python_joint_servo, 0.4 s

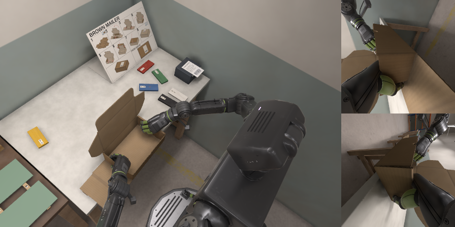R joints 24 47 -50 110 50 -33 -62, 475 -130 836, 70 2 -71, -4 100 -1, 7, tips 18 40 123, 21 62 124, 4 62 125, -13 61 120, -27 63 109. L joints 44 52 -81 112 19 -28 -17, 461 118 821, 70 6 -71, -4 100 4, 0, tips 17 -39 124, 24 -50 124, 4 -51 126, -12 -51 121, -27 -50 109. Torso joints 451. Base. Camera 123 365 1883, 24 -50 -83, -80 -59 13
right.servo_j([0.418, 0.825, -0.870, 1.914, 0.876, -0.581, -1.078])
right.gripper.move(0.007)
right.move_thumb(0.018, 0.040, 0.123)
right.move_index(0.021, 0.062, 0.124)
right.move_middle(0.004, 0.062, 0.125)
right.move_ring(-0.013, 0.061, 0.120)
right.move_little(-0.027, 0.063, 0.109)
left.servo_j([0.771, 0.899, -1.416, 1.956, 0.328, -0.489, -0.304])
left.gripper.move(0.000)
left.move_thumb(0.017, -0.039, 0.124)
left.move_index(0.024, -0.050, 0.124)
left.move_middle(0.004, -0.051, 0.126)
left.move_ring(-0.012, -0.051, 0.121)
left.move_little(-0.027, -0.050, 0.109)
torso.move(0.451)
base.move(0.000, 0.000, 0.000)

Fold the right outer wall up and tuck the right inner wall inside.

right.servo_j([0.402, 0.816, -0.885, 1.883, 0.865, -0.534, -1.106])
right.gripper.move(0.000)
right.move_thumb(0.016, 0.046, 0.121)
right.move_index(0.020, 0.059, 0.124)
right.move_ring(-0.013, 0.062, 0.121)
right.move_little(-0.028, 0.063, 0.109)
left.servo_j([0.764, 0.896, -1.426, 1.934, 0.330, -0.478, -0.307])
left.move_thumb(0.019, -0.071, 0.108)
left.move_index(0.020, -0.038, 0.117)
left.move_middle(0.005, -0.042, 0.121)
left.move_ring(-0.012, -0.048, 0.120)
left.move_little(-0.027, -0.049, 0.108)
